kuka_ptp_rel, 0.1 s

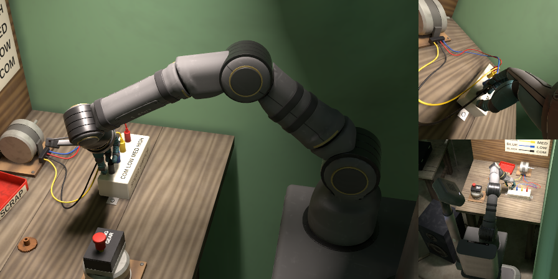R joints 2 42 14 76 131 -76 -62, 556 -48 87, 1 -2 -100, -1 -100 2, 25, tips 13 20 105, 18 57 105, 4 57 105. Torso joints 514. Base. Camera 133 909 960, 16 -77 -62, -98 -20 0

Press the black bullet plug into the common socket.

PTP_REL {A1 0.08, A2 -0.10, A3 0.04, A4 -0.34, A5 0.07, A6 -0.28, A7 -0.36}
GRIP(35.6)
SET_thumb({thumb_x -0.1, thumb_y -4.2, thumb_z 0.5})
SET_index({index_x 0.3, index_y 6.8, index_z -0.2})
SET_middle({middle_x -0.5, middle_y 5.4, middle_z -0.9})
